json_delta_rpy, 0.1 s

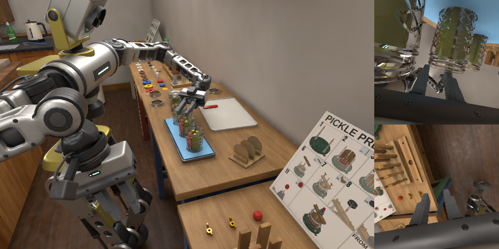R 316 -421 1062, 29 0 -96, -91 -31 -28, 28. L 341 136 978, -34 -90 -28, 93 -36 0, 28. Base. Camera 478 -705 1413, -12 86 -50, 99 12 -3

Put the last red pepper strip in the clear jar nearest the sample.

{"left": {"position": {"x": 0.4, "y": 0.3, "z": 0.7}, "rotation": {"roll": 0.1, "pitch": -0.2, "yaw": 0.0}}}
